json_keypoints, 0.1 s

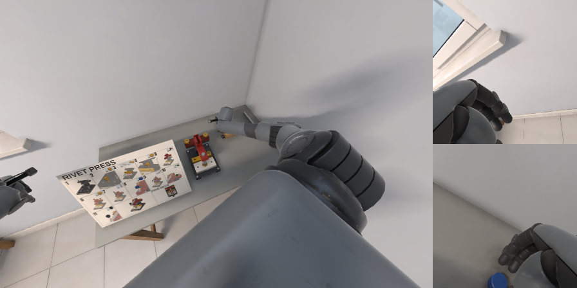R 612 -473 805, 0 0 -100, 86 -51 0, 42, tips 17 18 123, 26 76 124, 6 76 124, -13 40 67. L 647 400 999, -7 18 -98, -94 -34 1, 35, tips 16 -21 124, 26 -72 125, 6 -73 125, -13 -40 67. Base. Head -39 55. Camera 107 -45 1534, 45 -36 -82, -62 -78 0
{"right": {"points": [612.0, -473.4, 924.5, 585.7, -457.3, 804.6, 638.6, -488.6, 804.5], "thumb": [16.7, 17.9, 123.3], "index": [26.2, 75.8, 124.2], "middle": [5.6, 76.0, 124.2], "ring": [-13.1, 40.0, 66.8]}, "left": {"points": [655.4, 378.8, 1117.0, 621.3, 390.7, 999.4, 672.6, 409.3, 999.1], "thumb": [16.5, -21.5, 123.6], "index": [25.8, -72.4, 124.6], "middle": [5.6, -72.6, 124.7], "ring": [-13.1, -40.3, 66.9]}, "base": [0.0, 0.0, 0.000], "head": [-0.673, 0.963]}

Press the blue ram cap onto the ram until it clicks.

{"right": {"points": [611.8, -473.2, 919.4, 587.0, -458.0, 799.3, 637.7, -488.0, 799.5], "thumb": [16.7, 20.9, 123.3], "index": [26.2, 73.8, 124.2], "middle": [5.6, 74.0, 124.2], "ring": [-13.2, 40.0, 66.9]}, "left": {"points": [655.2, 378.9, 1117.1, 621.2, 390.9, 999.4, 672.3, 409.5, 999.1], "thumb": [16.6, -21.6, 123.7], "index": [26.2, -72.3, 124.6], "middle": [5.6, -72.9, 125.0], "ring": [-13.1, -40.3, 67.0]}}
